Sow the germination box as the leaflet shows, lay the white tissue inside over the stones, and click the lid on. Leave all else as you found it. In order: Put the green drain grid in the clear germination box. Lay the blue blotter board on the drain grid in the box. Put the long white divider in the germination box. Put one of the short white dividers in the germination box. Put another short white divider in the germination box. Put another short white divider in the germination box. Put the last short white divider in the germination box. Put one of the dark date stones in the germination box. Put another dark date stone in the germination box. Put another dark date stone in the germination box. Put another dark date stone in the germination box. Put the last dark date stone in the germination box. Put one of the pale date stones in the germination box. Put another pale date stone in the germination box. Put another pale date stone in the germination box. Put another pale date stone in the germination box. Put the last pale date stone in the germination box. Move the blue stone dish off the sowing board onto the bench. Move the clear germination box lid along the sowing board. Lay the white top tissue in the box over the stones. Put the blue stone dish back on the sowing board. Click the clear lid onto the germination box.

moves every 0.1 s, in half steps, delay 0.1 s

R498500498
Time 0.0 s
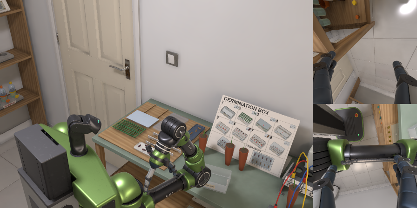C532 R509757517500600500574500568126t500425646i512574647m488574647e550779551 L404907645501588548426533441126t500575645i512426647m488426647e395862546

hold
hold
hold
L498498498
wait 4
L498500500500502500500t500499500i500501500m500501500
L488504497496512502500t500491500i500509500m500509500
L471508494490524507500t500488500i500512500m500512500
L451514492483544513500t500489500i500511500m500511500
L435520493477562520500t500489500i500511500m500511500
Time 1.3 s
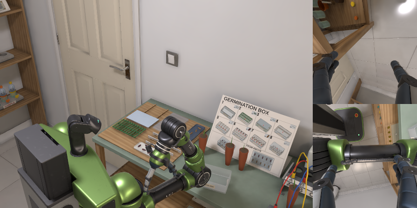C532 R509757517500600500574500568126t500425646i512574647m488574647e550779551 L402908645503589546423531445117t500568646i512434647m488434647e395862546

L428524500474574524500t500489500i500511500m500511500
L426526508470582528500t500489500i500511500m500511500
L431526517470584528500t500489500i500511500m500511500
L436526525468586529500t500489498i500511497m500511497
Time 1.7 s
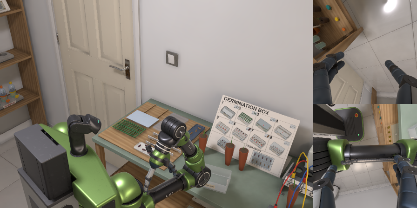C532 R509757517500600500574500568126t500425646i512574647m488574647e550779551 L391912645507595531404515475091t500555646i512447647m488447647e400862546

L438526529470586524500t500489494i500511493m500511493
L442524529469584520500t500488489i500512488m500512488
L452520524473570516500t500488485i500512486m500512486
L463516519481554512500t500489489i500511490m500511490
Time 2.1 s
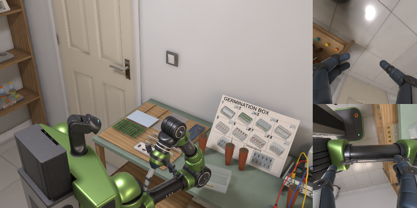C532 R509757517500600500574500568126t500425646i512574647m488574647e550779551 L381917648504599510403502522062t500541641i512461641m488461641e403864553

L477510512488534507500t500494496i500501499m500501499
Lt500495498i500503498m500503498
Lt500499499i500504499m500504499
Lt500498499i500503498m500503498
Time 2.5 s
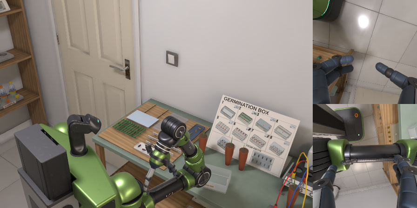C532 R509757517500600500574500568126t500425646i512574647m488574647e550779551 L376919651500600500411500546045t500531631i512469633m488469633e404865557

Lt500498499i500503499m500503499
Lt500491496i500505498m500505498
R500498498 L500496498t500496498i500503499m500503499
R500492498 L500492498t500500501i500501500m500501500
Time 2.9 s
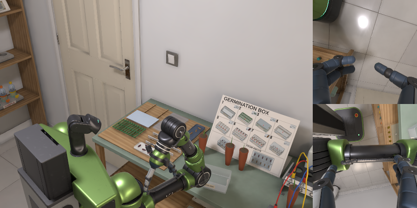C532 R509757517500600500574500568126t500425646i512574647m488574647e550779551 L376919651500600500411500546036t500527629i512473630m488473630e404864557

R500486498e500488500 L500486498i500499501m500499501e500486502
R498476498e498478500 L498478500e500476502
R498468498e498470500 L498470500t500501500e500466502
R498462498e498464500 L498462500e500460502
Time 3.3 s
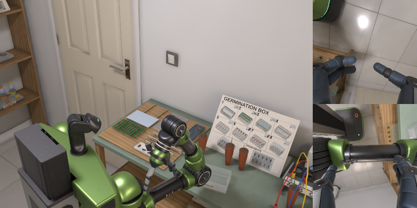C532 R509754517500600500574500568126t500425646i512574647m488574647e550776551 L376916651500600500411500546035t500527630i512475631m488475631e404861557

R498454498e500456500 L500454500e500454502
R498446498e500448500 L500444500e500448502
R498438498e500440500 L500438500e500446502
R498434498e500436500 L500432498e500446502
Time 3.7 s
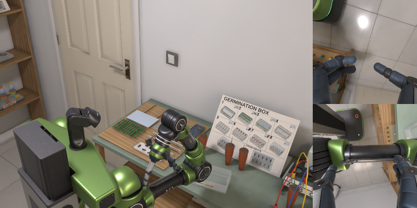C532 R509748517500600500574500568126t500425646i512574647m488574647e550770551 L376910651500600500411500546035t500527629i512475631m488475631e404856557

R500436498e500438500 L500436498e500446502
R500442498e500444500 L500440498e500446502
R500446498e500448500 L500446498e500446502
R498448498e500448500 L500446498e500446502
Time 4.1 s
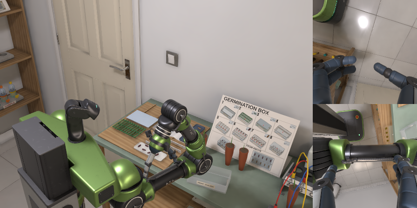C532 R509737517500600500574500568126t500425646i512574647m488574647e550759551 L376899651500600500411500546035t500527629i512475631m488475631e404847557

R498446498e500448500 L498446498e500446502
R498444498e500446500 L498444500e500446502
R498446498e500448500 L498446500e500446502
R498444498e500446500 L500446500e500446502
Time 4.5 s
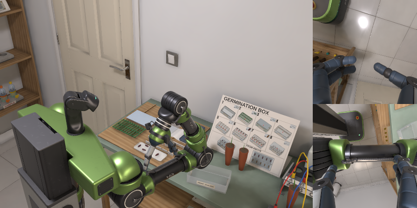C532 R509728517500600500574500568126t500425646i512574647m488574647e550751551 L376890651500600500411500546035t500527629i512475631m488475631e404838557

R498446498e500448500 L500448498e500446502
R498448498e500450500 L500448498e500446502
R498446498e500448500 L500444498e500446502
R500446498e500448500 L500444498e500446502
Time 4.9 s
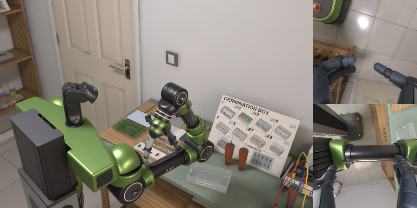C532 R509719517500600500574500568126t500425646i512574647m488574647e550742551 L376881651500600500411500546035t500527629i512475631m488475631e404829557

R500444498e500448500 L500444500e500446502
R500446498e500448500 L498446500e500446502
R498448498e500450500 L498448500e500446502
R498444498e500446500 L498444498e500446502
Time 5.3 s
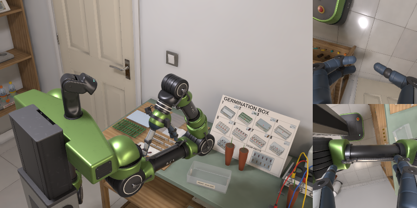C532 R509710517500600500574500568126t500425646i512574647m488574647e550733551 L376872651500600500411500546035t500527629i512475631m488475631e404820557

R498444498e500446500 L500444498e500446502
R498444498e500446500 L500444498e500446502
R498448498e500450500 L500446498e500446502
R498446498e500446500 L500444498e500446502
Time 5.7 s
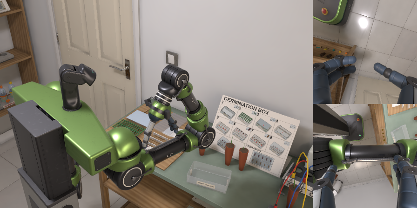C532 R509700517500600500574500568126t500425646i512574647m488574647e550721551 L376862651500600500411500546035t500527629i512475631m488475631e404809557

R498446498e500448500 L498446498e500446502
R498446498e500448500 L498446500e500446502
R498444498e500448500 L498446500e500446502
R498444498e500446500 L500444500e500446502
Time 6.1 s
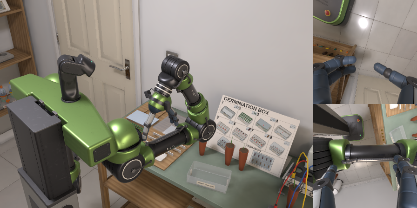C532 R509693517500600500574500568126t500425646i512574647m488574647e550715551 L376854651500600500411500546035t500527629i512475631m488475631e404802557

R500446498e500448500 L500446498e500446502
R500446498e500448500 L500446498e500446502
R498448496e500450500 L500446498e500446502
R498446496e500448500 L498446498e500446502
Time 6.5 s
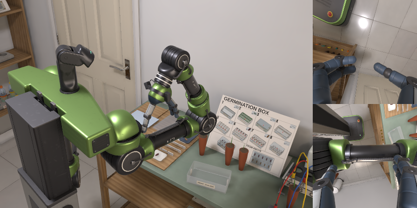C532 R509684517500600500574500568126t500425646i512574647m488574647e550706551 L376846651500600500411500546035t500527629i512475631m488475631e404793557

R498446496e500448500 L498446498e500446502
R498444498e500446500 L498446498e500446502
R498446498e500448500 L500446498e500446502
R498446498e500448500 L500446498e500446502
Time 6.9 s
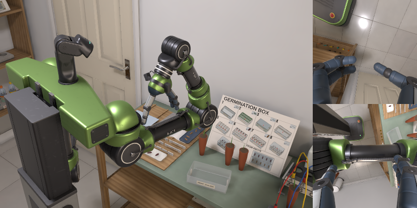C532 R509675517500600500574500568126t500425646i512574647m488574647e550697551 L376837651500600500411500546035t500527629i512475631m488475631e404784557

R498446498e500448500 L500444500e500446502
R498446498e500448500 L500444500e500446502
R498446498e500450500 L498446500e500446502
R498452498e500454500 L498452498e500446502
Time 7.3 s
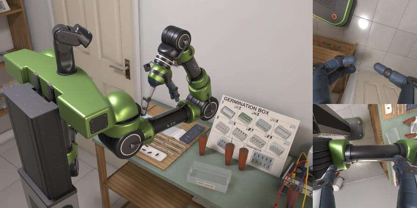C532 R509666517500600500574500568126t500425646i512574647m488574647e550688551 L376828651500600500411500546035t500527629i512475631m488475631e404775557

R498458498e500462500 L498460498e500448502
R500468498e500470500 L500466498e500458500
R500476498 L500474498e500470502
R500484496 Le500484502
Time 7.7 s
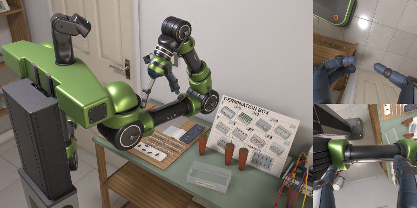C532 R509659517500600500574500568126t500425646i512574647m488574647e550681551 L376821651500600500411500546035t500527629i512475631m488475631e404767557

hold
hold
hold
hold
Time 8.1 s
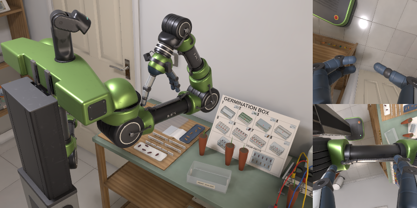C532 R509657517500600500574500568126t500425646i512574647m488574647e550679551 L376819651500600500411500546035t500527629i512475631m488475631e404765557

R498496498 L498494498
R498488498e498490502 L498486498e500488502
R498474498e498476502 L498472498e500474502
R498456498e498460502 L500458500e500458502
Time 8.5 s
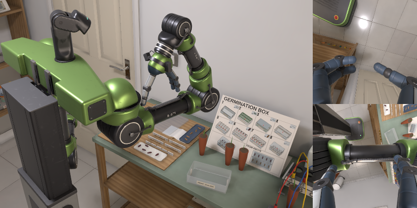C532 R509656517500600500574500568126t500425646i512574647m488574647e550679551 L376818651500600500411500546035t500527629i512475631m488475631e404764557

R498444498e500446500 L500444500e498450502
R498434498e500436500 L500434498e498446502
R498436496e500438500 L498436498e500446502
R498440496e500442500 L498440498e500446502
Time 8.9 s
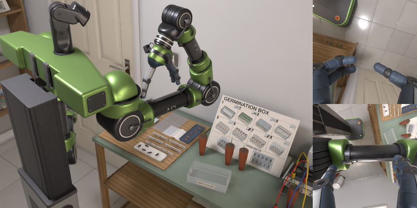C532 R509647517500600500574500568126t500425646i512574647m488574647e550668551 L376809651500600500411500546035t500527629i512475631m488475631e404755557

R498444496e500446500 L498444498e500446502
R498444498e500448500 L500444498e500446502
R498446498e500448500 L500444498e500446502
R498446498e500448500 L500446498e500446502
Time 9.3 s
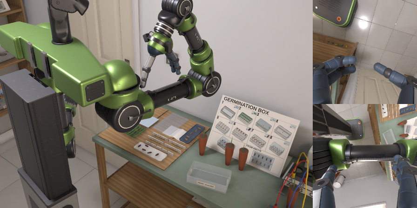C532 R509638517500600500574500568126t500425646i512574647m488574647e550661551 L376800651500600500411500546035t500527629i512475631m488475631e404748557

R498448498e500450500 L498446498e500446502
R498446498e500448500 L498446498e500446502
R498444498e500446500 L498444498e500446502
R498446496e500448500 L498446498e500446502
